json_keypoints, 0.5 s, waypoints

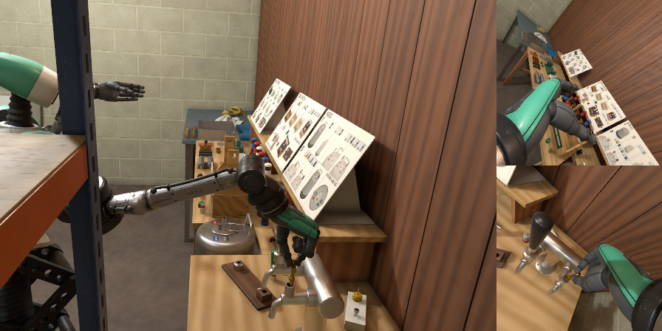R 384 -786 1063, -1 -1 -100, 88 -47 0, 0, tips 15 38 124, 16 56 125, 7 45 66, -10 41 59, -21 41 53. L 474 147 1277, 72 -69 -8, -69 -72 2, 96, tips 15 12 123, 21 -106 124, 4 -106 125, -13 -107 122, -28 -104 102. Base. Camera -160 -1253 1494, 62 72 -31, 77 -64 6
{"right": {"points": [385.1, -784.3, 1183.3, 375.5, -780.8, 1063.3, 393.2, -790.2, 1063.3], "thumb": [15.0, 38.2, 124.5], "index": [16.1, 55.9, 125.1], "middle": [6.6, 44.6, 66.1], "ring": [-9.8, 41.4, 59.0], "little": [-21.3, 40.9, 52.9]}, "left": {"points": [388.4, 229.7, 1286.6, 434.2, 104.8, 1278.5, 514.7, 188.3, 1276.0], "thumb": [15.0, 12.0, 123.1], "index": [21.1, -105.7, 124.2], "middle": [4.0, -106.2, 125.3], "ring": [-12.6, -106.9, 121.5], "little": [-28.1, -104.4, 102.2]}, "base": [0.0, 0.0, 0.000]}

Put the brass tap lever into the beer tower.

{"right": {"points": [384.4, -783.8, 1172.9, 375.0, -780.2, 1052.9, 392.6, -789.6, 1052.9], "thumb": [16.1, 43.1, 123.0], "index": [16.4, 50.7, 123.4], "middle": [6.6, 44.6, 66.2], "ring": [-9.9, 41.4, 59.1], "little": [-20.9, 41.0, 52.9]}}
